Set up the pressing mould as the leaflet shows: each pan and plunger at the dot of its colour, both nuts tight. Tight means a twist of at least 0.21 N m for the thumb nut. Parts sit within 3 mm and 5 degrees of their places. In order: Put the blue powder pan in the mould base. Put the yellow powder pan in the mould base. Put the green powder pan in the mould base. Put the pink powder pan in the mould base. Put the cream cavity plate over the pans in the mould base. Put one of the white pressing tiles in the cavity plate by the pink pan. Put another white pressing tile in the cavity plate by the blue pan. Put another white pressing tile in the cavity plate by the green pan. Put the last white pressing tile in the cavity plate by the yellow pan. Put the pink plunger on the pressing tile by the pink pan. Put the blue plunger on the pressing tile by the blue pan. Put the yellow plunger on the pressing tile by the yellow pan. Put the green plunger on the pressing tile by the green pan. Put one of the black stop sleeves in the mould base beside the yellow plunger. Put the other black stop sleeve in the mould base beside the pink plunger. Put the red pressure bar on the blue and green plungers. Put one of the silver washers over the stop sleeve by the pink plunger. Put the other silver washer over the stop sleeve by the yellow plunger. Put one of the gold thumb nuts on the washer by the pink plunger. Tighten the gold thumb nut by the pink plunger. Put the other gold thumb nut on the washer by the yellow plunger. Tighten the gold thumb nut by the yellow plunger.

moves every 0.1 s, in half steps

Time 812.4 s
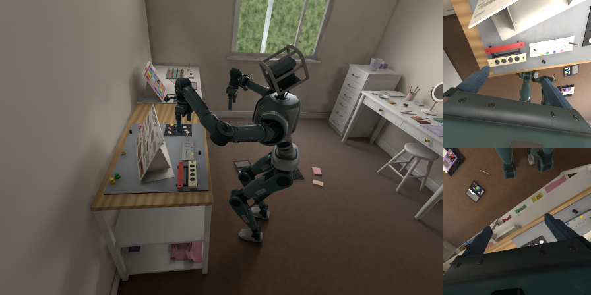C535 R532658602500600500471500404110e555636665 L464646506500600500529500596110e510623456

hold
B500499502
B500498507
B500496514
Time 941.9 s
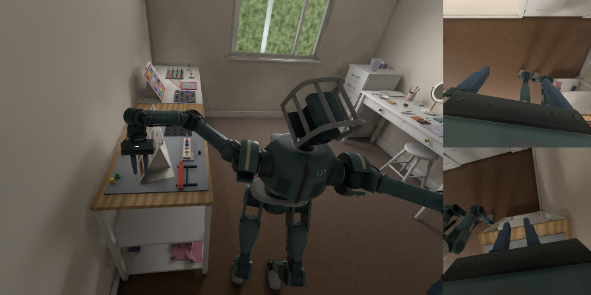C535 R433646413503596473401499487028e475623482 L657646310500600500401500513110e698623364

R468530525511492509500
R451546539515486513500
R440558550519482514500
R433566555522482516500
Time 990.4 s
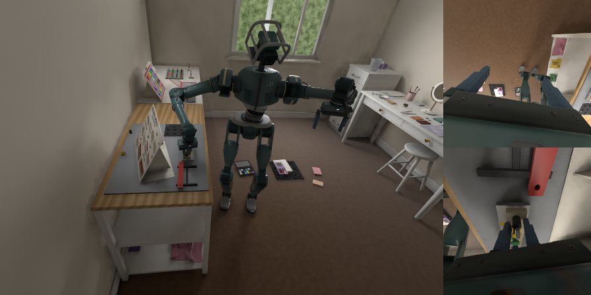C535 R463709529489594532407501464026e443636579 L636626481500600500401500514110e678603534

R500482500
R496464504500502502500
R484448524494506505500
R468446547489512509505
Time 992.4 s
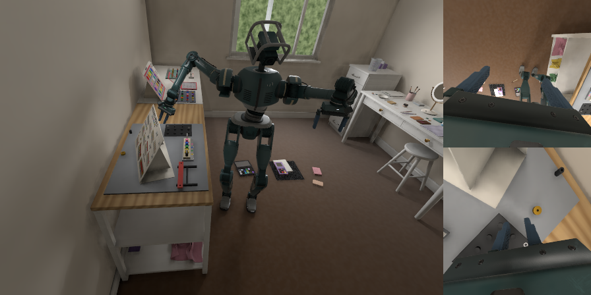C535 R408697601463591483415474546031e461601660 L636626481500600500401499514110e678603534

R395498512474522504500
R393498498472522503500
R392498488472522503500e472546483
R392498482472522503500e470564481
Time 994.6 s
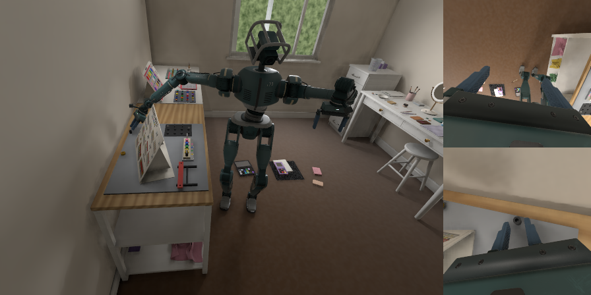C535 R356710596446577467449501586031e444627640 L636626481500600500401500514110e678603534

R496504496502524500500
R498506496500522500500
R498506498500518500500
R500506498500516500500
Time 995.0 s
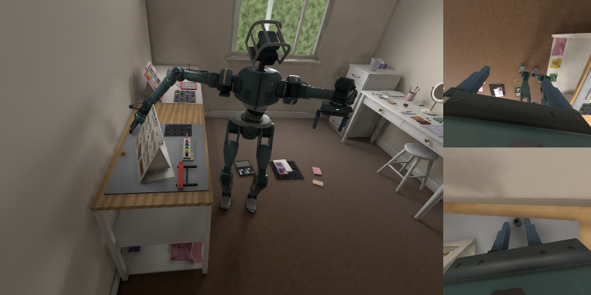C535 R356712595441578477463500593031e439618629 L636626481500600500401500514110e678603534

R500508498500516500500
R496506498498514502500
R492506499498512504500
R488512499500508502500
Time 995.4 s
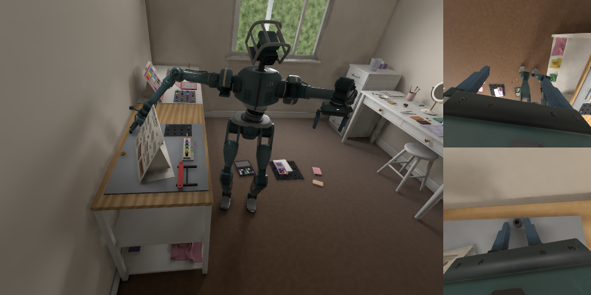C535 R355714595438577483474501596031e438618625 L636626481500600500401500514110e678603534

R485516495
R488516497
R492510499
R496502500
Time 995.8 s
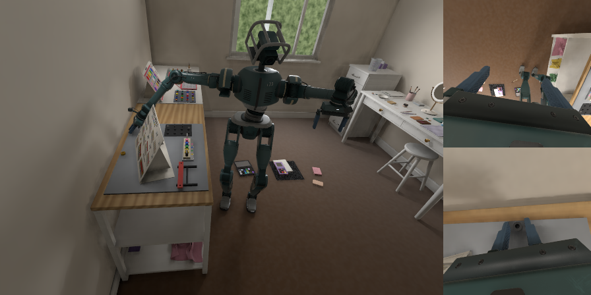C535 R353717594438577483474500597031e437621620 L636626481500600500401500514110e678603534

hold
R500498500500500500483
R500500500
hold
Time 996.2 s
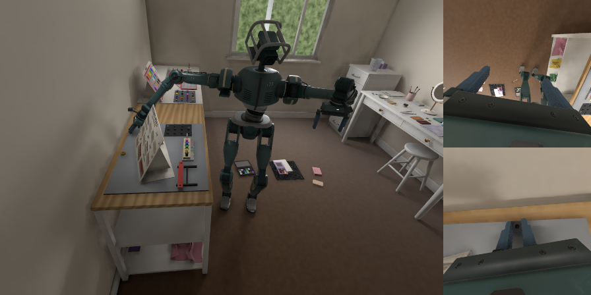C535 R353717594438577483474500597018e437621620 L636626481500600500401500514110e678603534

hold
hold
hold
R500500500500500500494
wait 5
R500482500
R502460500
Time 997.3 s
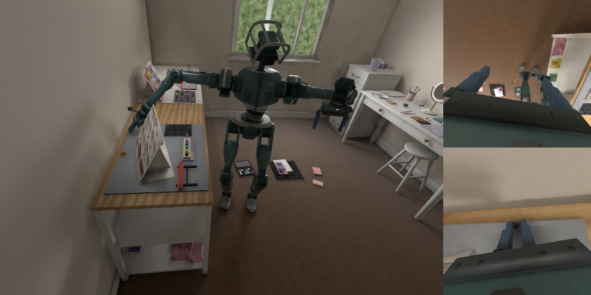C535 R352714594438577483474500597017e437620621 L636626481500600500401500514110e678603534

R510434503500498500500
R520416504500494498500
R545418508502486496500
R571434511503480494500
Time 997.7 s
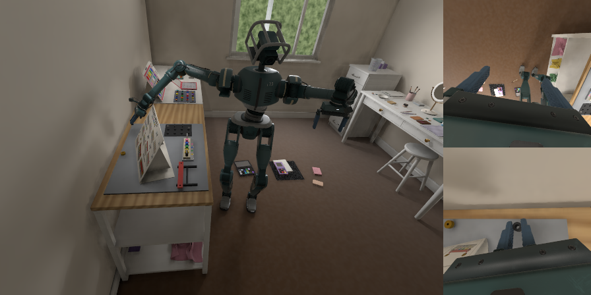C535 R360697595441578480467500595017e442610636 L636626481500600500401500514110e678603534

R590460517505474491500e547450576
R604486520505468491500
R610500518503466492500
R612504517503468492500
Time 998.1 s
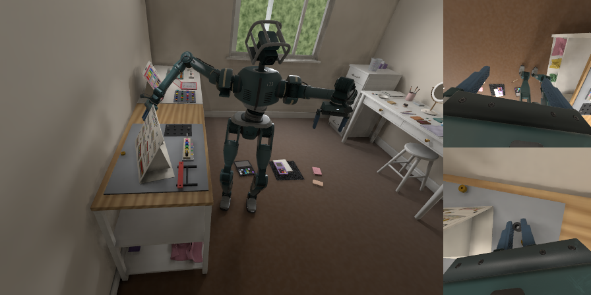C535 R382693600451582470447499584017e453600650 L636626481500600500401500514110e678603534

R613504509501468494500
R614504499499466494500e541470534
R613504485499464494500
R612504471500464496500
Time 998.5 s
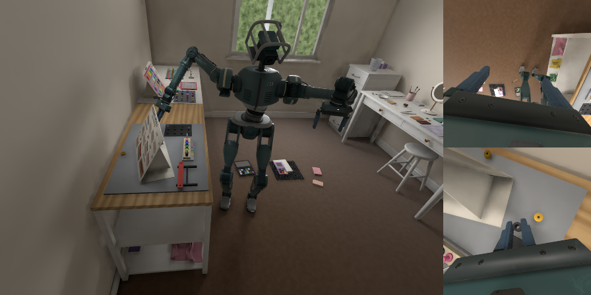C535 R406693598462583459427500568017e462593657 L636626481500600500401500514110e678603534

R609504459498464498500
R604504450496466498500
R603504444496466498500
R601502444496466498500
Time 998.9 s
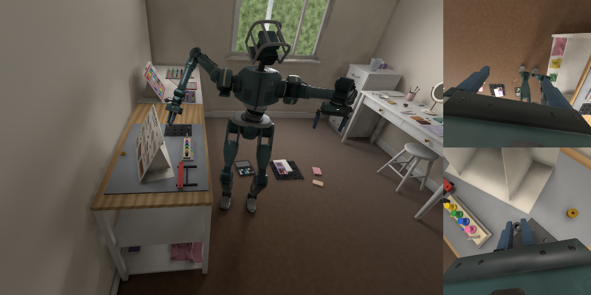C535 R429693587475582449412502547017e467595663 L636626481500600500401500514110e678603534

R599500446494468501500
R599500446492468503500
R597500446492468503500
R588502451492472503500
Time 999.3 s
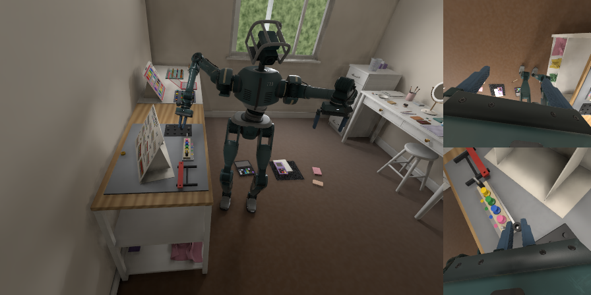C535 R448693577485579441404501527017e470604668 L636626481500600500401500514110e678603534

R565508464492480503500
R538512478496488500500
R517508492
R506504497500498500500
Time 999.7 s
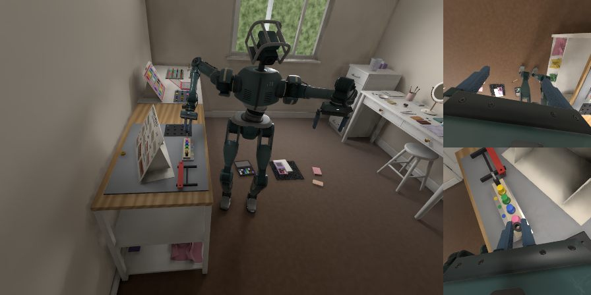C535 R457695572490577437401501516017e469612670 L636626481500600500401500514110e678603534

hold
hold
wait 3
R500502500
R498506502
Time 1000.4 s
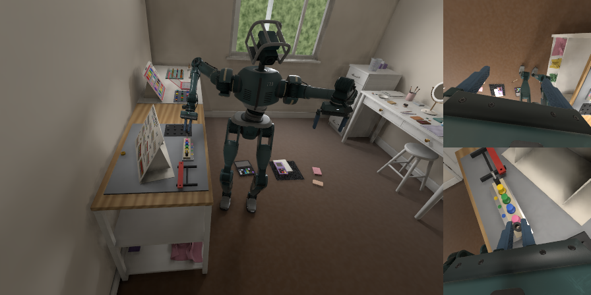C535 R457695572490577437401501516017e469613670 L636626481500600500401500514110e678603534

R498510502
R500510500
R500510500
R500510500
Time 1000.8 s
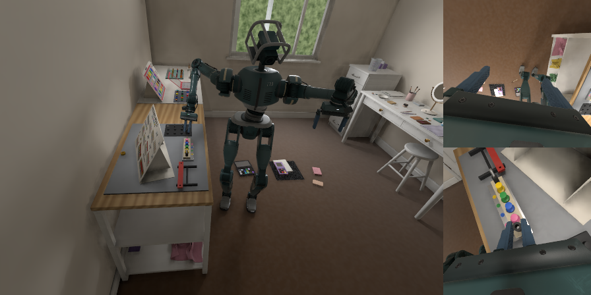C535 R457697572490577437401501516017e469615670 L636626481500600500401500514110e678603534

R500508500
hold
hold
hold
R500518500
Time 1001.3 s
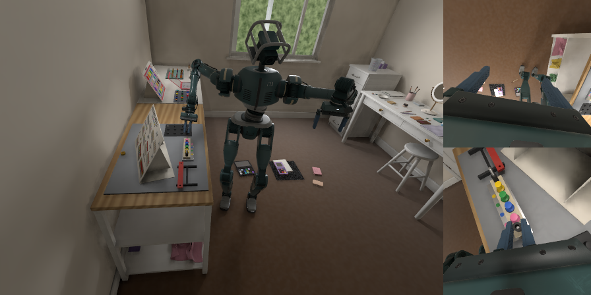C535 R457698572490577437401501516017e469616670 L636626481500600500401500514110e678603534

R500534500
R500540500
R500538502
R498536500
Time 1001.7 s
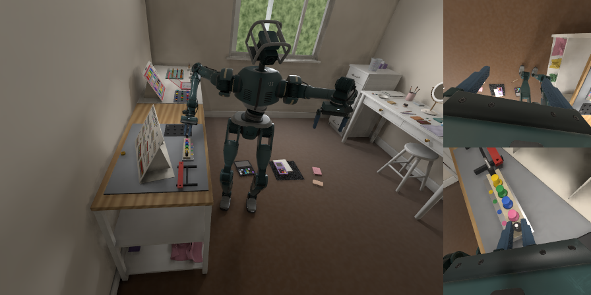C535 R457706572490577436401500516017e469623670 L636626481500600500401499514110e678603534

R500516500500500498514
R500506502500500500509
R500502500
hold
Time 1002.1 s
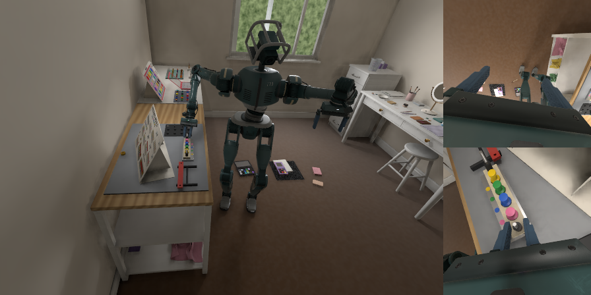C535 R457708572490577437401501516026e469625670 L636626481500600500401500514110e678603534

R500498500
R500484500
R500466496
R500448480504498500500
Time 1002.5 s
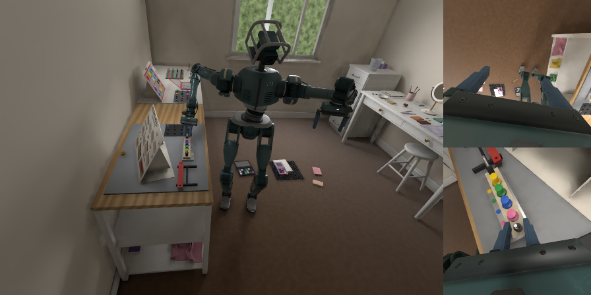C535 R457704572490577437401501516026e469622670 L636626481500600500401500514110e678603534

R500438460508496499500e461462470 Le500502500
R502452434512494501500e436490444
R502472413516494500514
R501486403516492502500
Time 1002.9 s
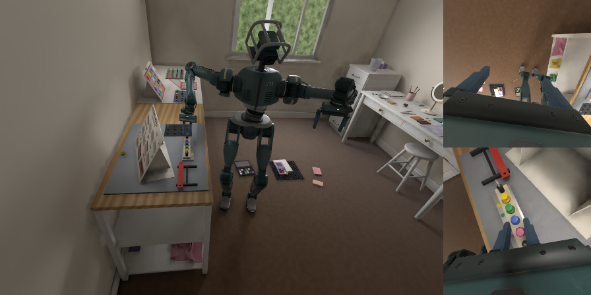C535 R457694558493582444401500512031e456619658 L636626481500600500401500514110e678603534

R501496401518492502500
R501500403518492500500
R501502403518492500500
R503502405518492500500
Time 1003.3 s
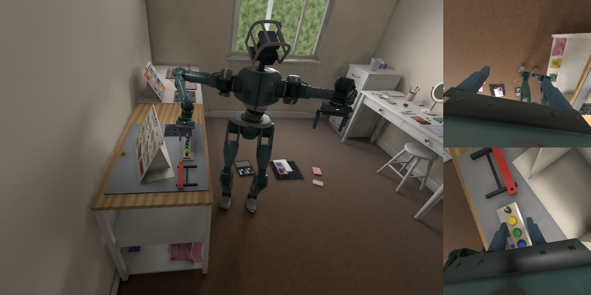C535 R458694536496590456400498505040e440622630 L636626481500600500401500514110e678603534

R503502403518490500500
R501502403516490500500
R501502401516492498500
R501504403518492498500
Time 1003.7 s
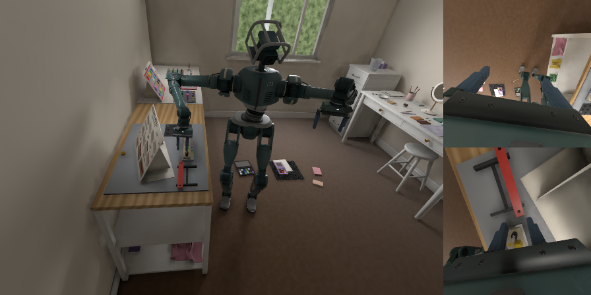C535 R458695515499595468400498498040e436621601 L636626481500600500401500514110e678603534

R503506405518490500500e521492379 Le500502500
R503512409516490498500e529492385
R500518418514492499500
R499526444510496499500
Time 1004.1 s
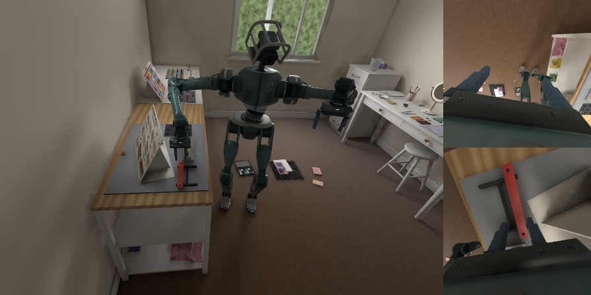C535 R459696497502598479400500492040e442621576 L636626481500600500401500514110e678603534

R499528470504498500500
R499518490
hold
hold
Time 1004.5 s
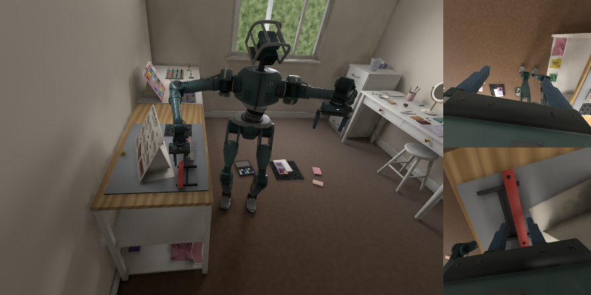C535 R459701491503598483401501490040e445623570 L636626481500600500401500514110e678603534

hold
hold
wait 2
R500516496
R499532494
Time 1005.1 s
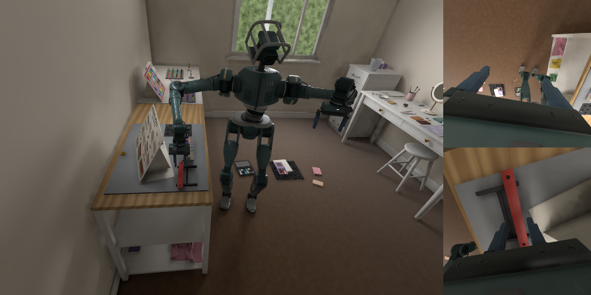C535 R459703490503598483400501490040e445623570 L636626481500600500401500514110e678603534

R501544492
R501546492
R501540494
R500530496
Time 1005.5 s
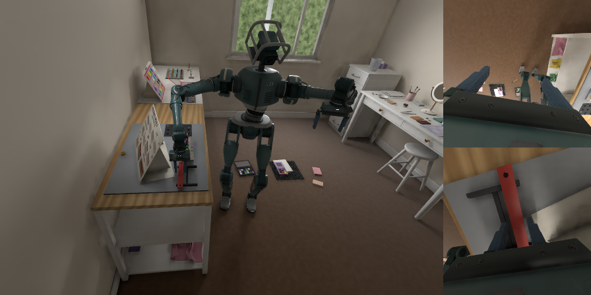C535 R459713489503598483400501490040e447627567 L636626481500600500401500514110e678603534

R500524496
R502520496
R500512496
hold
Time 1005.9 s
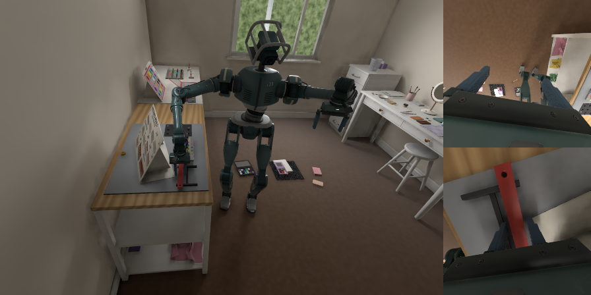C535 R459716488503598483400501490040e449630565 L636626481500600500401500514110e678603534

hold
R500500502500500502480
hold
hold
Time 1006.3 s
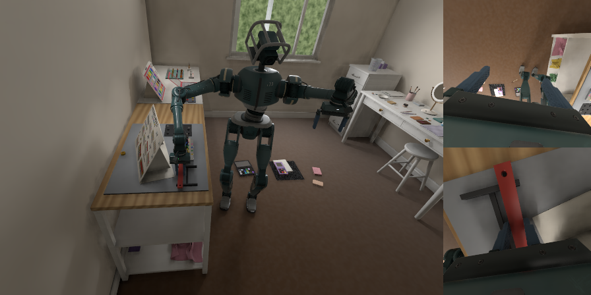C535 R459716488502598483400500490028e448629565 L636626481500600500401500514110e678603534

hold
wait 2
R500498500500500498490
hold
hold
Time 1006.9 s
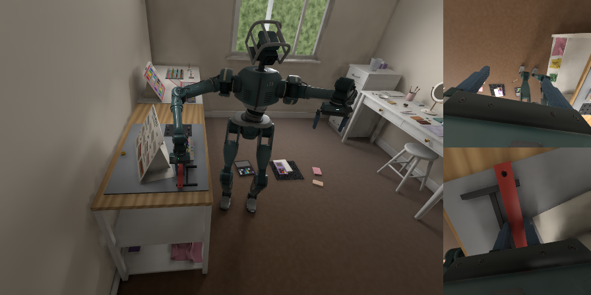C535 R459716488503598483400501490027e448629565 L636626481500600500401500514110e678603534

R500500500
hold
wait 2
R500482500
R500460502
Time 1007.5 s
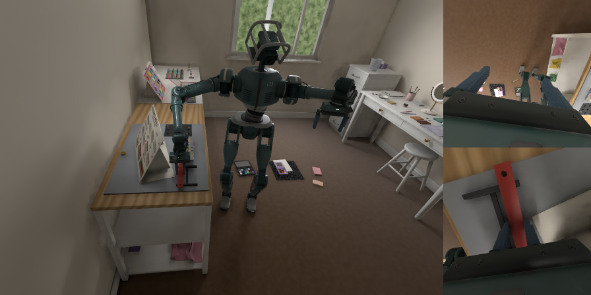C535 R459714488503598483401501490027e448629566 L636626481500600500401500514110e678603534

R499434514
R501420530
R501426554
R501442578
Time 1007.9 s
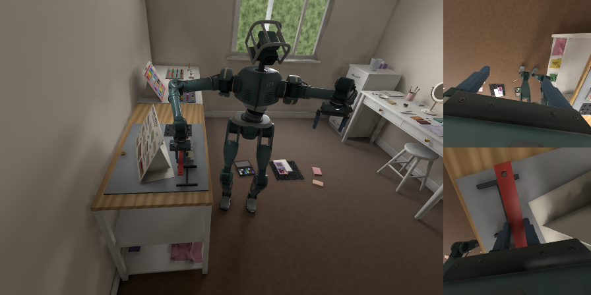C535 R459698497502598482400501490027e443622575 L636626481500600500401499514110e678603534

R501464596
R504482604
R504494604502500500500
R502498606
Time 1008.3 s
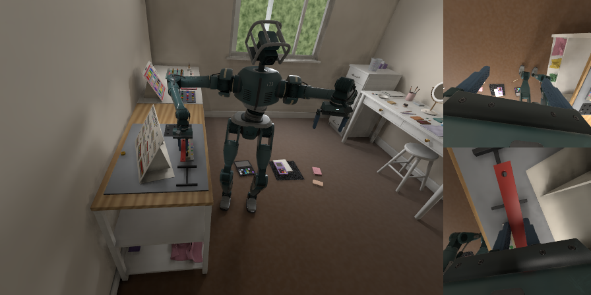C535 R459694520502598482400500490027e437621597 L636626481500600500401499514110e678603534

R502502606
R502502606
R502506604
R503510594e517508595 Le500500500
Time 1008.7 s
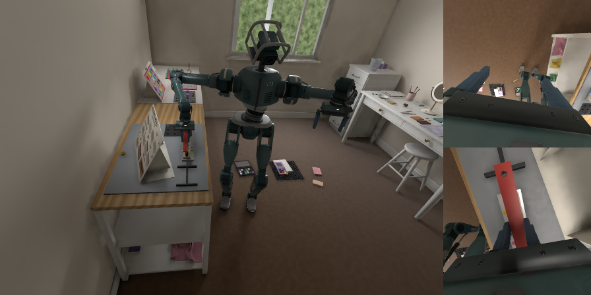C535 R460695543502598483401500490027e437621620 L636626481500600500401499514110e678603534

R502516566e515508569
R502520538
R500516518
R500504504
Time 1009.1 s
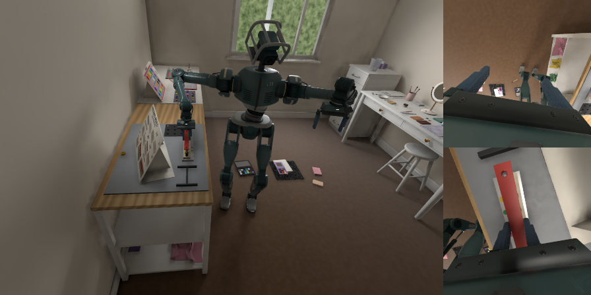C535 R460698551502599483401501490027e440622630 L636626481500600500401500514110e678603534

hold
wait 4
R500502500
R500506498
R500510498
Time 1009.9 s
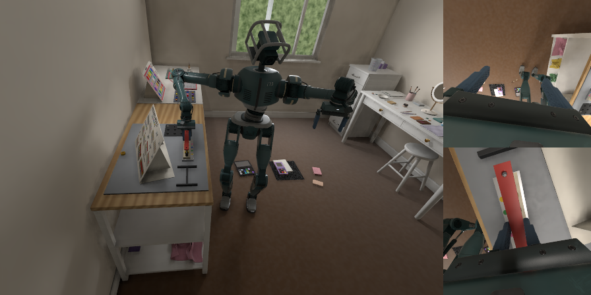C535 R460699550502599483401501490027e439622629 L636626481500600500401500514110e678603534

R500510500
R500508500
R500510500
R500510500
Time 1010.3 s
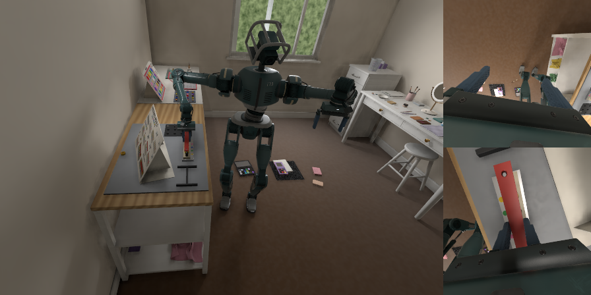C535 R460701550502599483401501490027e439622628 L636626481500600500401500514110e678603534

R500508500
R500508500
R500510500
R500510500
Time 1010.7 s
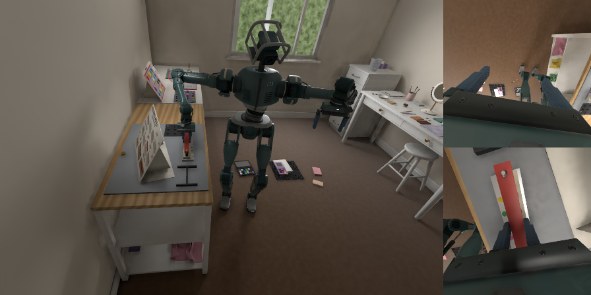C535 R460704550502599483401501490027e439622627 L636626481500600500401500514110e678603534

R500510500
R500508500
R500508500
R500506500
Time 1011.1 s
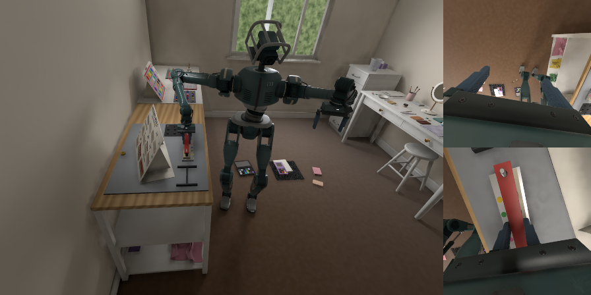C535 R460705550502599483401501490027e438622626 L636626481500600500401500514110e678603534

hold
hold
hold
R500500500500500500514
R500500500500500500511
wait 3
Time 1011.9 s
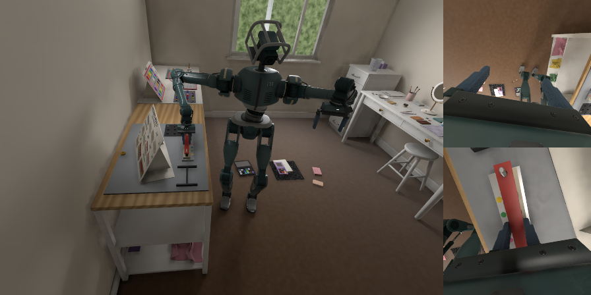C535 R460706550502599483401501490029e438622626 L636626481500600500401500514110e678603534

hold
hold
hold
R500492500
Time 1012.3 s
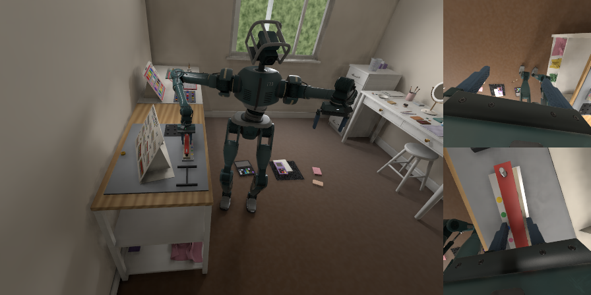C535 R460706550502599483401501490038e438622626 L636626481500600500401500514110e678603534

R500476502
R498464522502496502500
R497464555504490502500e522502566
R496472579506488501485e535506589
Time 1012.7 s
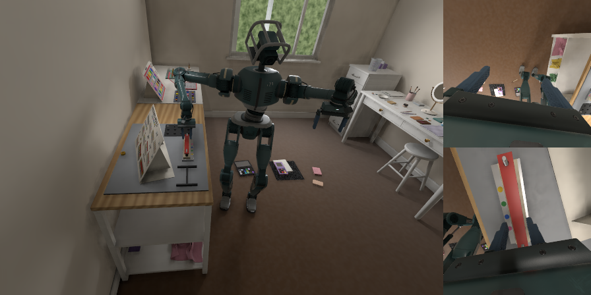C535 R460699558502599485401500485038e441622634 L636626481500600500401500514110e678603534

R493484593506484503500
R494492601506482503500
R494498603506484501500
R494500603508484501500e568476584
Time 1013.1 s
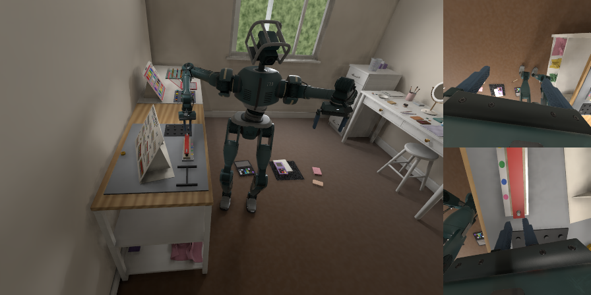C535 R458697581502599490404499473023e453619655 L636626481500600500401500514110e678603534

R494500603508482501500e576476577
R494502603508482501500e577460567
R494502601508484501500e566430544
R494508601508484501500e552402519
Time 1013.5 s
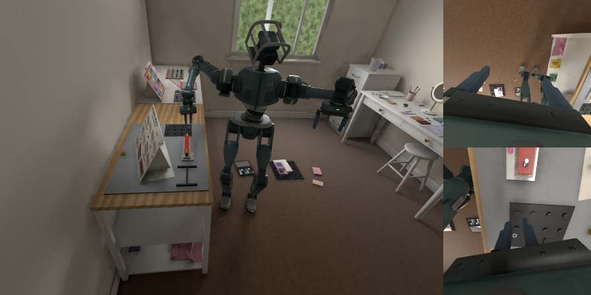C535 R457698603501600496408500461023e470609670 L636626481500600500401500514110e678603534

R493518597506484501500e534398495
R492534587506484501500e506418475
R493554571506488501500e470450459
R496560547504492500500e451480454
